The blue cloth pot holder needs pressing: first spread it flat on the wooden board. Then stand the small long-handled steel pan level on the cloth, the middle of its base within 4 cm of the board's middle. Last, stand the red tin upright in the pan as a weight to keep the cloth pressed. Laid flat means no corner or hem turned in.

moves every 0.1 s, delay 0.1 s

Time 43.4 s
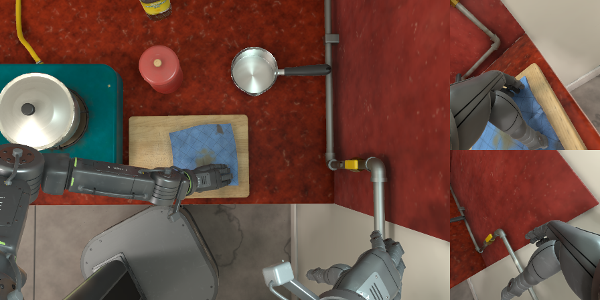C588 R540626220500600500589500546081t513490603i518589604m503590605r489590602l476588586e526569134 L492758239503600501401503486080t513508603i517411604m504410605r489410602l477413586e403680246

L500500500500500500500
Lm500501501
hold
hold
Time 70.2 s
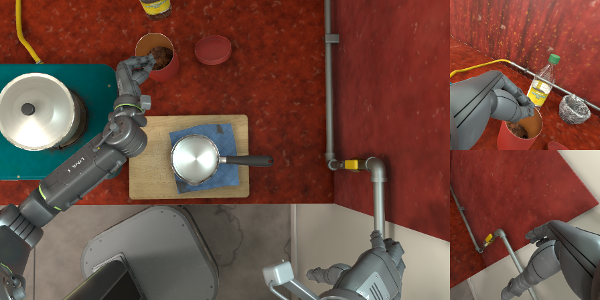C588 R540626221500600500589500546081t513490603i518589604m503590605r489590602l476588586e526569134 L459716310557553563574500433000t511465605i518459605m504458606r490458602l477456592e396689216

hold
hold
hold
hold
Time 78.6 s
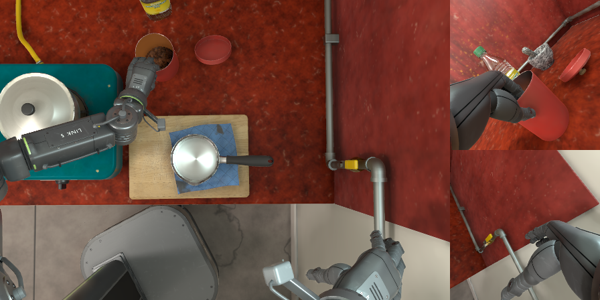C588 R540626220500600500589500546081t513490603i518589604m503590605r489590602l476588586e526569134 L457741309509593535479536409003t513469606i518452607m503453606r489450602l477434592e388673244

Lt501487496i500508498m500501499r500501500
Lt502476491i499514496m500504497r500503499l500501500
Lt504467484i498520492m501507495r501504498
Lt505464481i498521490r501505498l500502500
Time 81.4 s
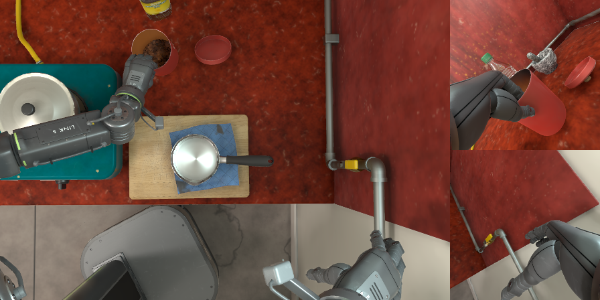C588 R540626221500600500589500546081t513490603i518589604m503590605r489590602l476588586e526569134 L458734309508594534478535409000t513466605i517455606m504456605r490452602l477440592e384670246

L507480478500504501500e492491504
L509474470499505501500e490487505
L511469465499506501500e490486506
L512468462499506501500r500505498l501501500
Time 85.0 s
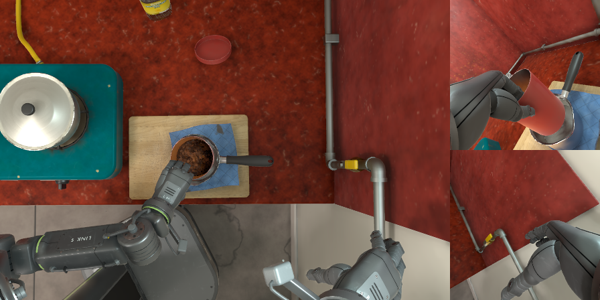C588 R540626220500600500589500546081t513490603i518589604m503590605r489590602l476588586e526569134 L480723244511597522453524415000t513466605i517455606m504455605r490453602l477442592e388687203

L499529499e501500503
L499525499e501500505
L499519499
L499514499
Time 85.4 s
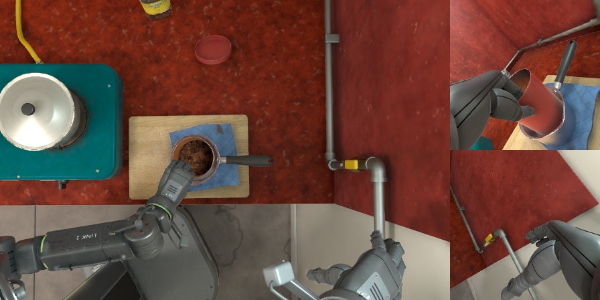C588 R540626220500600500589500546081t513490603i518589604m503590605r489590602l476588586e526569134 L480731244511597521454524415000t513466605i517455606m504455605r490453602l477442592e389687204

L499510499
L500506498
hold
L499501499
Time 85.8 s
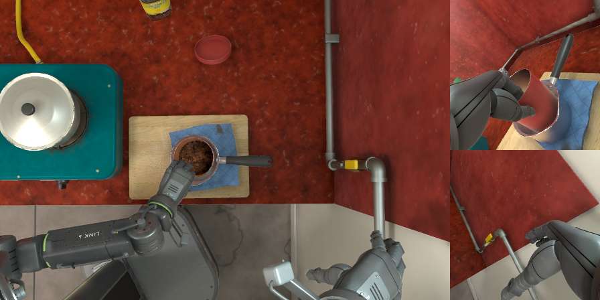C588 R540626220500600500589500546081t513490603i518589604m503590605r489590602l476588586e526569134 L480735244511597522453524415000t513466605i517455606m504455605r490453602l477442592e389687203

hold
hold
hold
hold
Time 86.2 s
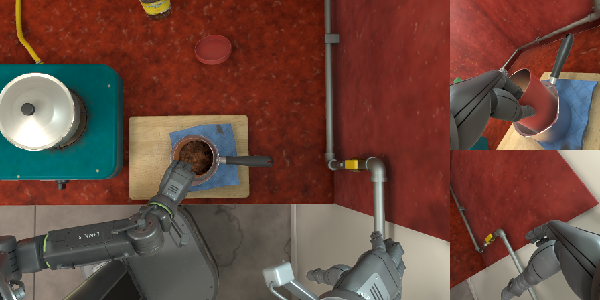C588 R540626220500600500589500546081t513490603i518589604m503590605r489590602l476588586e526569134 L480735244511597522453524415000t513466605i517455606m504455605r490453602l477442592e389687203

L499502499500500500500t501482493i500510496m500502499r500503499l500501500
Lt500501500i500501500m500501500r500501500l500500501
Li500499500m500499500r500499500l500499500
Lt500501500i499499500m500498500r500498500l500498500
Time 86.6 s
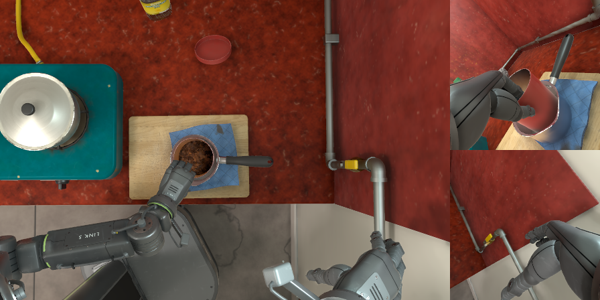C588 R540626220500600500589500546081t513490603i518589604m503590605r489590602l476588586e526569134 L480735244511597521453524415002t513468606i517452607m504455605r490453602l477442592e389687203

Lt500501500i500496500m500497500r500497500l500498499
Lt500501499i500496499m500496500r500496500l500496500
Lt500507498i500490498m500491500r500492500l500494500
Lt500513498i500487497m500488500r500487500l499484499
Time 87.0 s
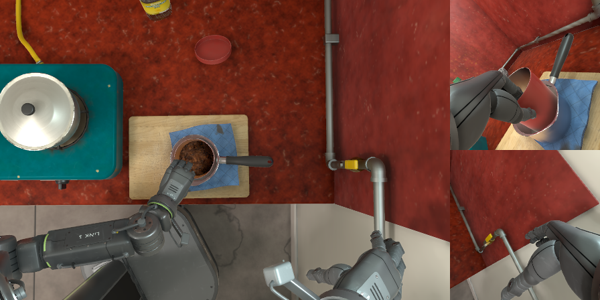C588 R540626220500600500589500546081t513490603i518589604m503590605r489590602l476588586e526569134 L480735244511597521453524415005t513470605i517451607m504451605r490449602l478438592e389688203

Lt500515500i500485499m500484501l499483498
Li500491500m500490500r500490500l500491499
Lm500496500r500496500l501500500
Lr500499500l500503501
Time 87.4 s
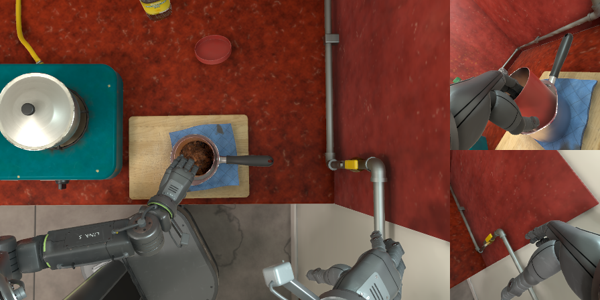C588 R540626220500600500589500546081t513490603i518589604m503590605r489590602l476588586e526569134 L479735244511597521453524415036t513485605i517436605m504436605r490435602l477423591e389687203

Li501500500l500503501
Ll500503500
Ll499502500
Ll499503500
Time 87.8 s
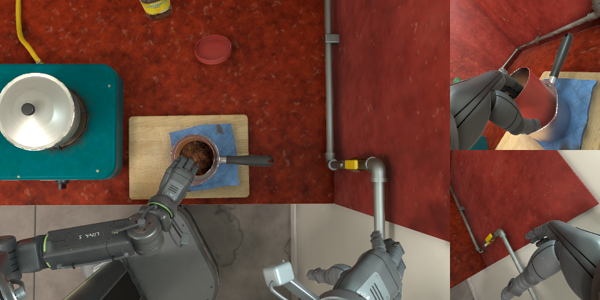C588 R540626220500600500589500546081t513490603i518589604m503590605r489590602l476588586e526569134 L479735244511597521453524415036t513486605i518436605m504437605r490436602l477427592e389687203

Ll499503500
Ll500504500
Ll500504500
Ll500504500
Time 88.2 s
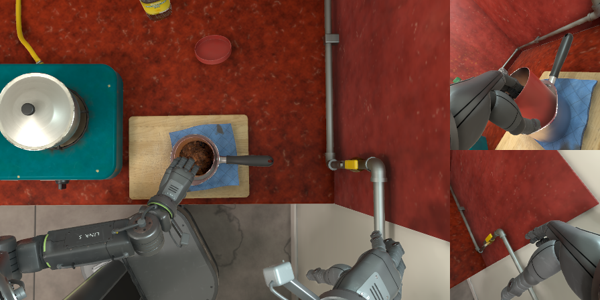C588 R540626220500600500589500546081t513490603i518589604m503590605r489590602l476588586e526569134 L479735244511597521453524415036t513486605i518436605m504437605r490436602l477431592e389687203

L500496499
L500489499
L500482500
L500476501
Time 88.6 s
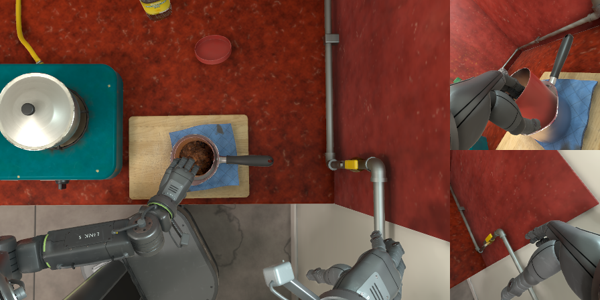C588 R540626220500600500589500546081t513490603i518589604m503590605r489590602l476588586e526569134 L480734244511597521454524415036t513486605i518436605m504437605r490436602l476434592e389687203

L500471507
L500466516e501500517
L501469530e503500527
L503478544e506500535
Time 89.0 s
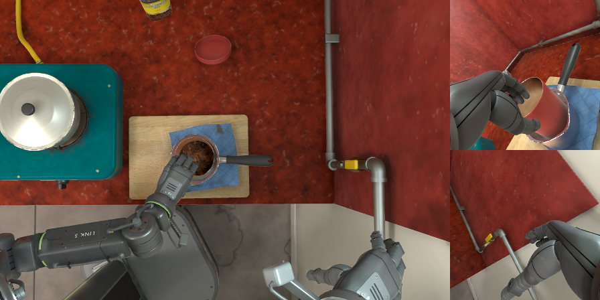C588 R540626220500600500589500546081t513490603i518589604m503590605r489590602l476588586e526569134 L480724247511597521454524415036t513486605i518436605m504437605r490436602l476434592e389687208

L503488554500500498500e506498538
L503495560502499495500e504496536
L503498561504499491500
L502500562505499488500
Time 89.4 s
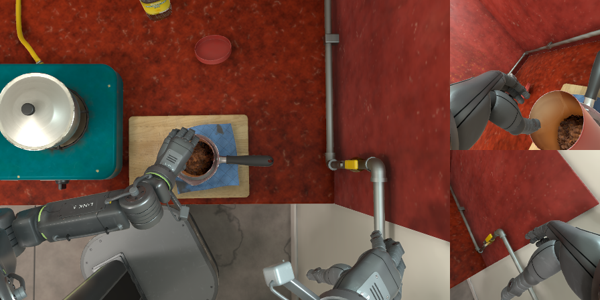C588 R540626221500600500589500546081t513490603i518589604m503590605r489590602l476588586e526569134 L481720268515596523455527415036t513486605i518436605m504437605r490436602l476434592e390686220

L502501562506499486500
L501501562506499486500
L501502561506499485500
L502502561507499485500
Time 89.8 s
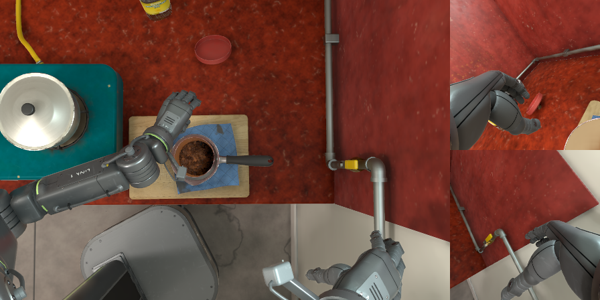C588 R540626221500600500589500546081t513490603i518589604m503590605r489590602l476588586e526569134 L482721286528592528460537416036t513486605i518436605m504437605r490436602l476434592e391685227

L502504561507499485500
L502506560507499485500
L501515556507498485500
L500529547506498485500
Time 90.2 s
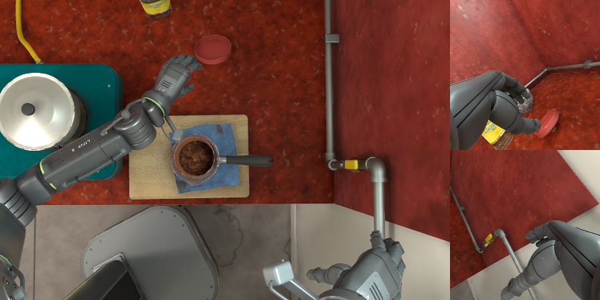C588 R540626221500600500589500546081t513490603i518589604m503590605r489590602l476588586e526569134 L484722307542584534468549419036t513486605i518436605m504437605r490436602l476434592e398686231

L499542533506499485500
L499552516506499486500
L500551502505500488500
L502544493503500491500
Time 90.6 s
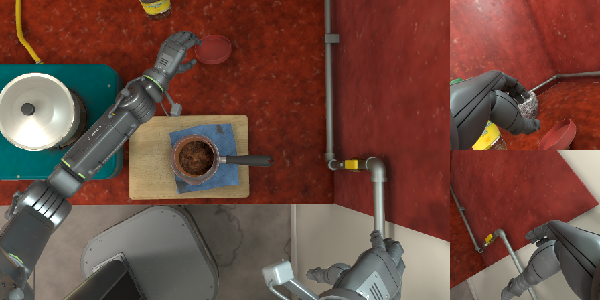C588 R540626221500600500589500546081t513490603i518589604m503590605r489590602l476588586e526569134 L483734320555573541479560423036t513486605i518436605m504437605r490436602l476434592e418692225

L503530492502500494500
L502515494
hold
hold
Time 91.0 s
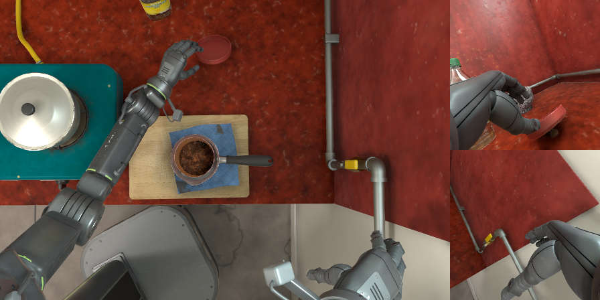C588 R540626221500600500589500546081t513490603i518589604m503590605r489590602l476588586e526569134 L484744319560568543483563424036t513486605i518436605m504437605r490436602l476434592e427693225

hold
hold
R500502498 L500502499
R499508498e501509501 L499508499e504508500
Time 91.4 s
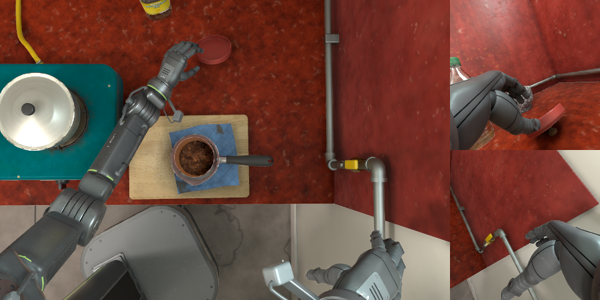C588 R540626220500600500589500546081t513490603i518589604m503590605r489590602l476588586e526569134 L484744318560568543483563424036t513486605i518436605m504437605r490436602l476434592e427693225

R499516499e500517501 L499515499e503517499
R499521499e500523501 L499520499e501523499
R500518499e500521501 L500518499e500521500
R500511498 L500512499e500513500
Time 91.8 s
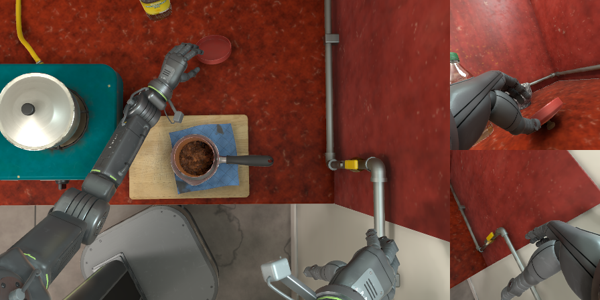C588 R540631221500600500589500546081t513490603i518589604m503590605r489590602l476588586e526575134 L484749318560568543483563424036t513486605i518436605m504437605r490436602l476434592e428699224

Le501506501
R499501498
hold
hold
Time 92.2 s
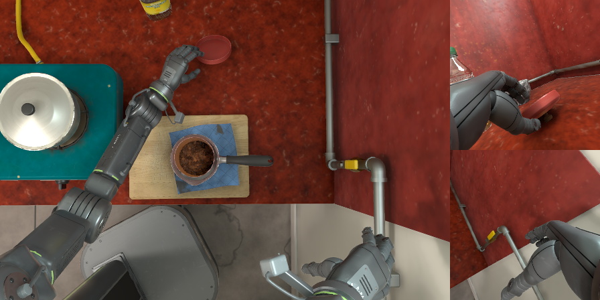C588 R540633220500600500589500546081t513490603i518589604m503590605r489590602l476588586e526576134 L484752318560568543483563424036t513486605i518436605m504437605r490436602l476434592e428700225

L503503502
L507507504
L510511507
L512513508
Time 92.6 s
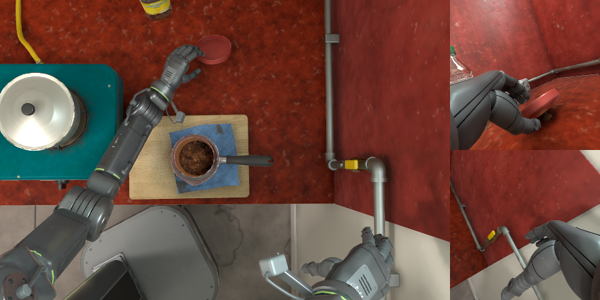C588 R540633221500600500589500546081t513490603i518589604m503590605r489590602l476588586e526576134 L486753319560568543483563424036t513486605i518436605m504437605r490436602l476434592e431699228

L512513509
L511511507
L508506503
hold
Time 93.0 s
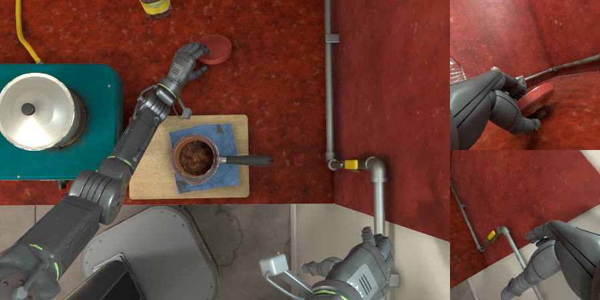C588 R540633221500600500589500546081t513490603i518589604m503590605r489590602l476588586e526576134 L489758323560568543483563424036t513486605i518436605m504437605r490436602l476434592e438694237

L501500499
hold
hold
hold
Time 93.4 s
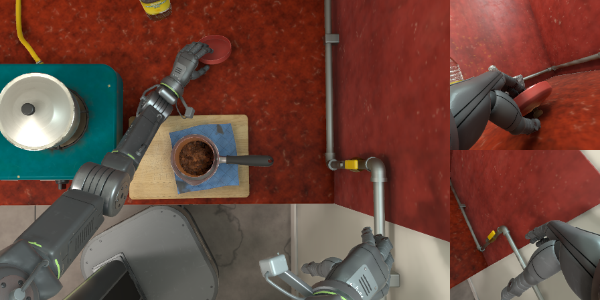C588 R540633220500600500589500546081t513490603i518589604m503590605r489590602l476588586e526576134 L490759323560568543483563424036t513486605i518436605m504437605r490436602l476434592e439693238

hold
L500498499
Lt500490500i500503501m499504501r499504501
Li501504500m499506499
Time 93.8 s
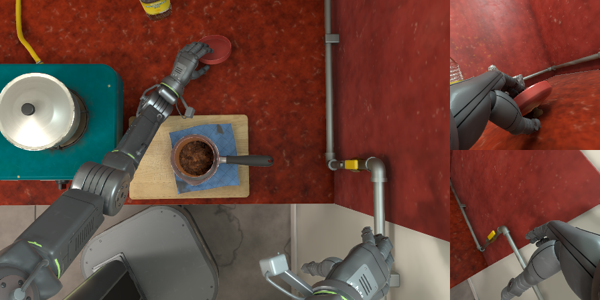C588 R540633221500600500589500546081t513490603i518589604m503590605r489590602l476588586e526576134 L490759323560568543483563424034t513484605i518437605m503437605r490436602l476434592e439693239

Lt500490500i501505500m500506499r499504501
Lt501490499i501506499m500507498r500505500
Lt501490499i500505500m500506499r500506499
Lt502490499i500505500m500505499r501506499
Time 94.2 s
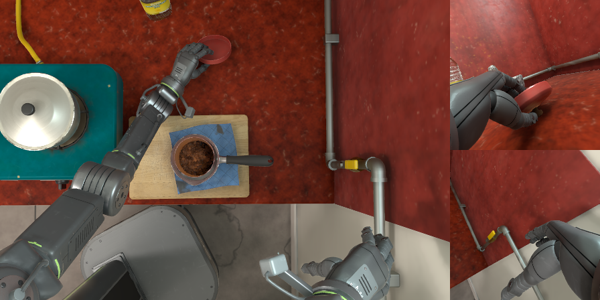C588 R540633221500600500589500546081t513490603i518589604m503590605r489590602l476588586e526576134 L490759323560568543483563424016t513472605i519443605m503445604r489442603l476434592e439693239

Li499505499m501505499r501505499
Lt501491498i499506499m501505499
Lt501488496i499506498r500501500
Lt500487495i499506498m500505498
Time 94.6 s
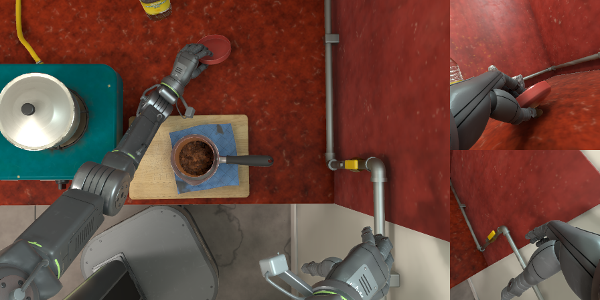C588 R540633221500600500589500546081t513490603i518589604m503590605r489590602l476588586e526576134 L490759323560568543483563424008t515468605i518447605m503447604r490447602l476434592e439693239

Lt499486495i499506498
Lt499485495
Lt498485495
hold
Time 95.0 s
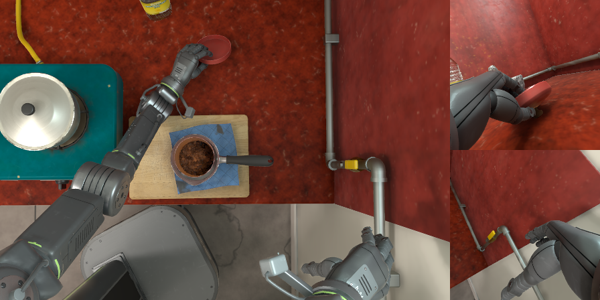C588 R540633221500600500589500546081t513490603i518589604m503590605r489590602l476588586e526576134 L490759323560568543483563424007t513466605i518447605m503446604r490447602l476434592e439693238

Lt499489495i500504500m500504500r500504500
Lt500485494i500508498m501507497r499504501
hold
Lr499504500
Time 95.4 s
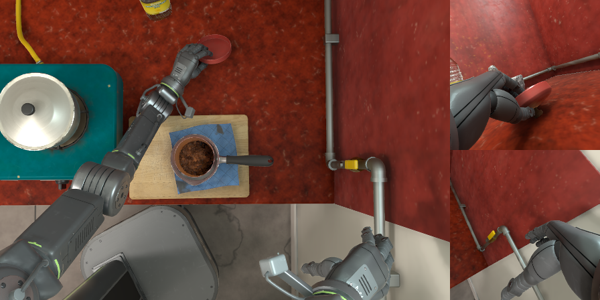C588 R540633221500600500589500546081t513490603i518589604m503590605r489590602l476588586e526576134 L490758323560568543483563424007t513467605i518447605m503447605r489448603l476434592e439693238

Lt500484493i500507497m500506497r500505499
hold
hold
hold
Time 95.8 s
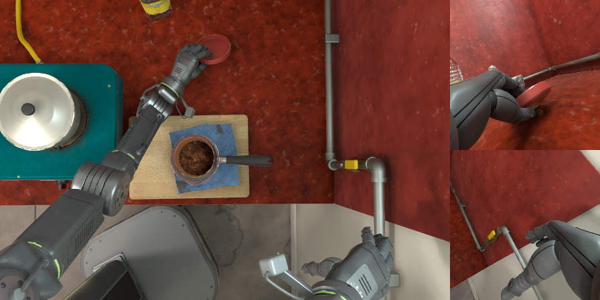C588 R540633221500600500589500546081t513490603i518589604m503590605r489590602l476588586e526576134 L490759323560568543483563424007t513467605i518448604m503448604r488450604l476434592e439693238

hold
hold
L499496499
L499493499
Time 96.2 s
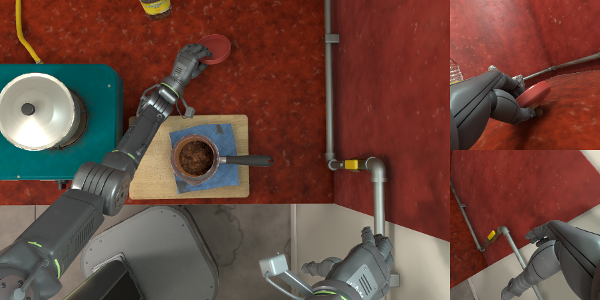C588 R540633221500600500589500546081t513490603i518589604m503590605r489590602l476588586e526576134 L490758323560568543483563424007t513467605i518448604m503448604r488450604l476434592e439693238

L499490498
L499487498
L498483496
L497480495
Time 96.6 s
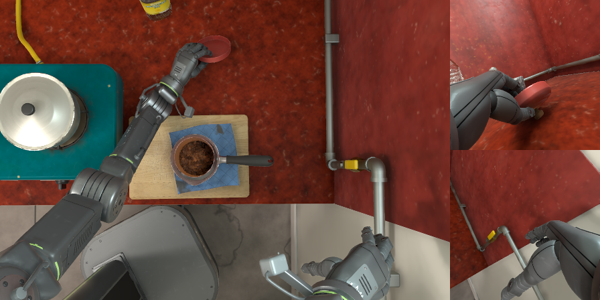C588 R540633221500600500589500546081t513490603i518589604m503590605r489590602l476588586e526576134 L490756323560568542483563424006t513466604i518447604m503448603r488450604l476434592e436696233

L496478494m500505498
L496480494r500504499
L497486495m500506497
L498492497
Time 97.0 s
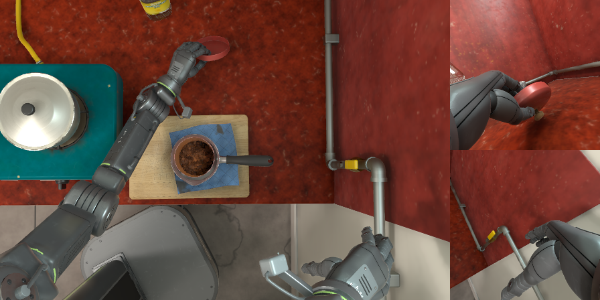C588 R540633221500600500589500546081t513490603i518589604m503590605r489590602l476588586e526576134 L489750321560568542483563424006t513466604i518447604m503449603r488451603l476434592e430699227

hold
hold
hold
L500496499503501503500
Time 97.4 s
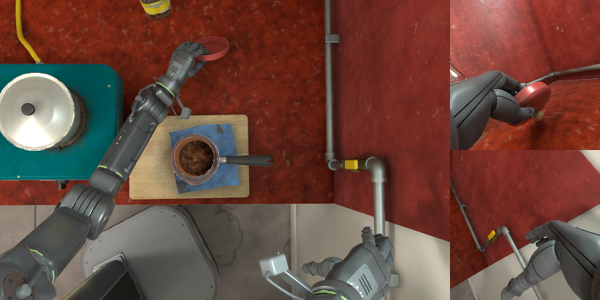C588 R540633221500600500589500546081t513490603i518589604m503590605r489590602l476588586e526576134 L489749321560568542483563424005t513466604i518447604m503449603r488452603l476434592e429700226

L501495499505503506500
L502493498509505510500
L503491498512507514500
L504490498514508516500
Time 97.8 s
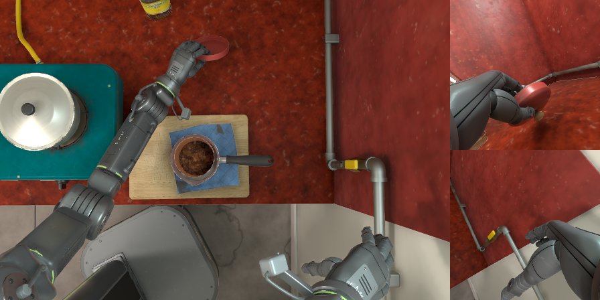C588 R540633221500600500589500546081t513490603i518589604m503590605r489590602l476588586e526576134 L489747321555570546473567430005t513466604i518447604m503449603r488452603l476434592e428700226

L505489498515509517500
L505490498515509517500
L505490498515509517500
L504490499515509517500
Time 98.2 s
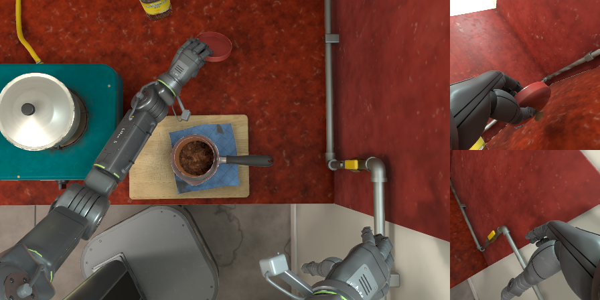C588 R540633221500600500589500546081t513490603i518589604m503590605r489590602l476588586e526576134 L490745321547572552455570444005t513466604i518447604m503449603r488452603l476434592e425700227

L504491498515509517500
L504491498515509517500
L503492498515509517500
L503492498515509517500
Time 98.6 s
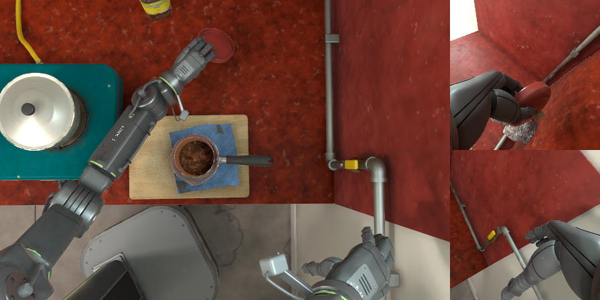C588 R540633221500600500589500546081t513490603i518589604m503590605r489590602l476588586e526576134 L492742321537570561434566464005t513466604i518447604m503449603r488451603l476434592e422699229

L503492498515509517500
L503492498515509518500
L503493498515509518500e492496508
L503494498515509517500e493496508
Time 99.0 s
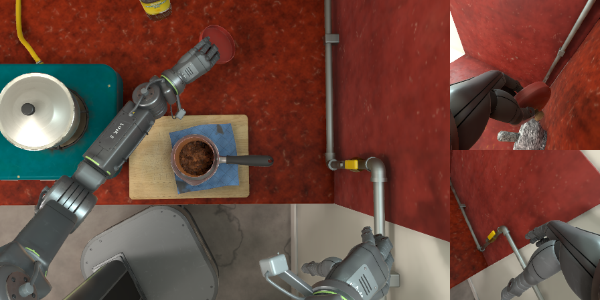C588 R540633221500600500589500546081t513490603i518589604m503590605r489590602l476588586e526576134 L493740321530566569419556482005t513466604i518447604m503449603r488451603l476434592e418698231

L503495498515509517500
L502495498515509517500
L502496498515509517500
L501496498515509517500
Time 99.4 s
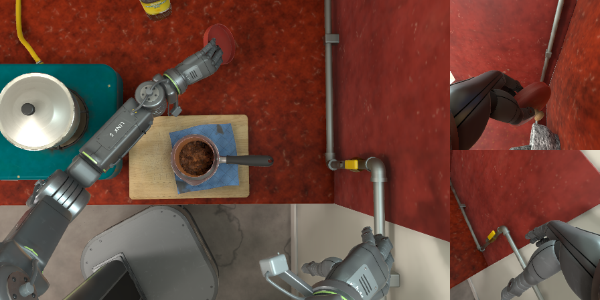C588 R540633221500600500589500546081t513490603i518589604m503590605r489590602l476588586e526576134 L494738321525559577408540499005t513466604i518447604m503449603r488451603l476434592e415696235

L501497498515509517500
L501497498515509517500
L501498498515509517500
L500498498515510517500
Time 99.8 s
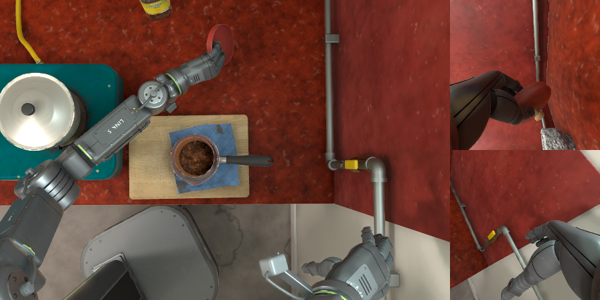C588 R540633221500600500589500546081t513490603i518589604m503590605r489590602l476588586e526576134 L494737321522549584403520514005t513466604i518447604m503449603r488451603l476434592e411692241

L500499498514511518500
L499500498514511518500
L498501499514511517500
L498501499514510517500
